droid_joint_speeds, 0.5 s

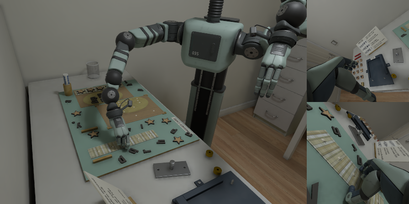R joints 89 22 57 59 22 -24 -96, 622 -115 9, 0 -1 -100, 50 86 0, 31, tips 13 10 92, 13 69 92, 5 37 62, -8 34 56. L joints 153 52 53 105 70 -11 -40, 504 296 347, 0 0 -100, -100 0 0, 81, tips 13 10 103, 18 -89 104, 3 -89 105, -11 -90 102. Torso joints 747. Base. Camera 1115 298 584, -75 -43 -50, -52 85 5

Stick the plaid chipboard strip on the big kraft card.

[0.03, 0.01, 0.00, 0.04, 0.02, 0.00, 0.01, 0.80, 0.000, 0.008, -0.001, 0.000, -0.006, 0.000, 0.000, 0.000, -0.010, 0.000, 0.000, -0.007, 0.00, 0.00, 0.00, 0.00, 0.00, 0.00, 0.00, 0.00, 0.000, 0.000, 0.000, 0.000, 0.000, 0.000, 0.000, 0.000, 0.000, 0.000, 0.000, 0.000, 0.000, 0.000, 0.000, 0.000]
